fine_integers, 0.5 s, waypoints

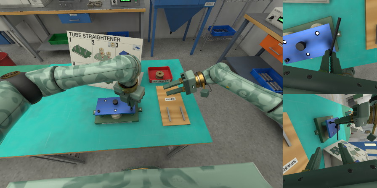R 449 -149 141, 0 90 -43, 0 43 90, 45. L 401 24 117, 0 1 -100, -47 -88 -1, 5. Base. Head -4 54. Camera 135 -5 555, 59 -4 -81, -7 -100 0
44901,-14866,14148,3,-26515,-16782,4530,40123,2352,11660,-30433,7542,41,539,0,0,0,-682,9430

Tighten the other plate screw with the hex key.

44940,-14822,14136,3,-26515,-16782,4530,40049,2320,10618,-30417,7622,66,0,22,26,7,-680,9425
